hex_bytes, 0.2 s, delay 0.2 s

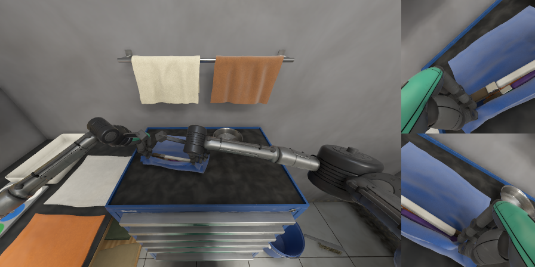R -27 415 361, -9 100 0, 18 2 98, 0, tips 14 37 125, 22 50 126, 4 51 125, -13 47 122, -28 49 110. L -218 414 392, 8 100 -3, -19 -1 -98, 0, tips 14 -38 126, 19 -52 126, 3 -51 125, -12 -47 122, -28 -49 110. Base. Head 0 36. Camera 578, 0 61 79, 100 0 0

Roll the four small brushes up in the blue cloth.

80283A80D82E7FF803FFF8008008008008008008008008008008008008008008008097BB8097D580B7FDFFF800800800800800800800800800800800800800800800800800800800800
